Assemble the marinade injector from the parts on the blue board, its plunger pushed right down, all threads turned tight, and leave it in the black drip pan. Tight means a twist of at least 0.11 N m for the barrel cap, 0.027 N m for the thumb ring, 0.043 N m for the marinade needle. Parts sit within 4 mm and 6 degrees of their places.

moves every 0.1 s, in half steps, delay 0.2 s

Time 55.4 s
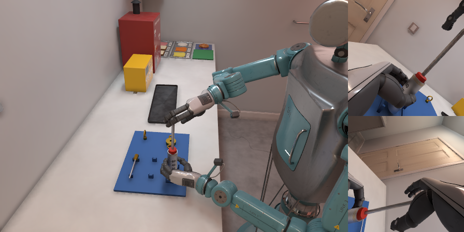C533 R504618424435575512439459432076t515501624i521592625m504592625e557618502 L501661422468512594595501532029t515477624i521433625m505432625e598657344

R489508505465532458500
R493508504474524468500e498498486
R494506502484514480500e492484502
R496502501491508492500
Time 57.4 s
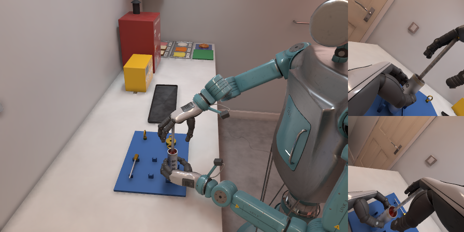C533 R504637424477597494407476471076t515501624i521592625m504592625e560626497 L501661422468512594595501532029t515477624i521433625m505432625e598656344

R499558502
R499558502
R499556502i500501500
R501554502
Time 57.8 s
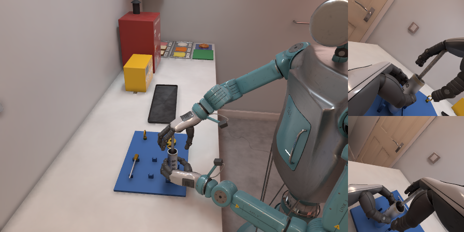C533 R504646424477597494407476471076t515501624i521592625m504593625e563630498 L501661422468512594595501532029t515477624i521433625m505432625e598656344

R501546502
R501538502m500500499
R499528502
R499522502
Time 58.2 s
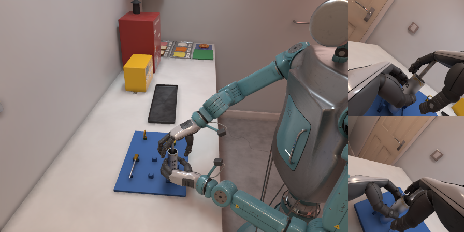C533 R503654424477597494407476472077t515501624i521593625m504593625e566633498 L501661422468512594595501532029t515477624i521433625m505432625e598656344

R501520502
Ri500499501
Rm500500501
Ri500499500
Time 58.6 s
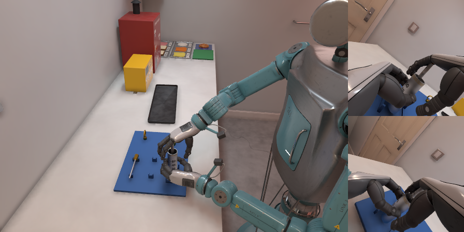C533 R503656424477597494407476471077t515501624i521593625m504593625e567634498 L501661422468512594595501532029t515477624i521433625m505432625e598656344

R501516502t500502500i500502500m500496501
R501506502i500501500m500499500
R501492502t500509501i500496501m500497500
R499470504t501516500i499490500m500496499
